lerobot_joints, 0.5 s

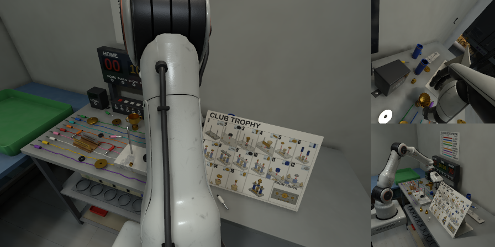R joints -28 31 94 -62 85 100, 616 143 131, 0 1 -100, 18 -98 0, 65, tips 21 23 177, 34 109 178, 9 110 178, -14 57 94, -31 56 85. Torso joints 574. Base. Camera 20 13 634, 77 16 -62, 27 -96 8
{"j1.pos": -27.8, "j2.pos": 31.1, "j3.pos": 93.8, "j4.pos": -61.7, "j5.pos": 85.0, "j6.pos": 100.3, "grip.pos": 48, "thumb_x.pos": 21.4, "thumb_y.pos": 23.5, "thumb_z.pos": 176.7, "index_x.pos": 33.6, "index_y.pos": 109.4, "index_z.pos": 178.0, "middle_x.pos": 8.9, "middle_y.pos": 109.9, "middle_z.pos": 177.7, "ring_x.pos": -14.3, "ring_y.pos": 56.9, "ring_z.pos": 94.0, "little_x.pos": -30.5, "little_y.pos": 55.5, "little_z.pos": 85.0, "t1.pos": 573.6, "forward.pos": 0.0, "left.pos": 0.0, "turn_left.pos": 0.0}

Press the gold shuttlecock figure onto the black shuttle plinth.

{"j1.pos": -27.8, "j2.pos": 32.2, "j3.pos": 94.1, "j4.pos": -61.8, "j5.pos": 84.1, "j6.pos": 101.4, "grip.pos": 48, "thumb_x.pos": 21.4, "thumb_y.pos": 23.3, "thumb_z.pos": 176.7, "index_x.pos": 33.5, "index_y.pos": 109.9, "index_z.pos": 178.3, "middle_x.pos": 8.9, "middle_y.pos": 110.2, "middle_z.pos": 177.7, "ring_x.pos": -14.4, "ring_y.pos": 57.0, "ring_z.pos": 94.2, "little_x.pos": -30.3, "little_y.pos": 55.6, "little_z.pos": 84.5, "t1.pos": 573.6, "forward.pos": 0.2, "left.pos": -0.2, "turn_left.pos": 0.0}
